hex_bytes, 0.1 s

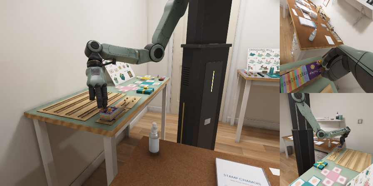R -174 257 676, -1 100 0, 27 0 -96, 16, tips 19 39 149, 31 74 150, 8 74 149, -14 48 80. Base. Camera 342, 0 30 95, 100 1 0

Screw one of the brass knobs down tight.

80080080081680E65BDC5800800800800800800800800800800800800800800800
